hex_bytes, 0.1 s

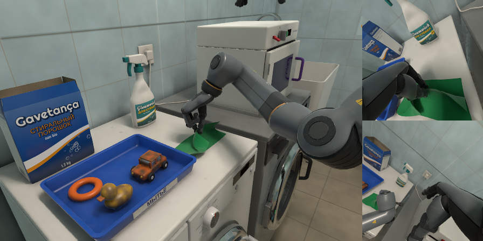R 220 -21 724, 0 100 0, -78 0 63, 96, tips 17 -13 122, 29 106 123, 6 107 125, -18 107 121. L 40 354 678, 11 99 -8, 99 -12 -10, 0, tips 14 -39 125, 24 -52 125, 6 -45 64, -14 -43 56. Camera 396, -2 43 90, 100 4 0

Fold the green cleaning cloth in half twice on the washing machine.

8008008008008008000008008008008008008008008008008008008007FF8027F3800800800FFF7FF83C80B8067C18188008018267FD80782A
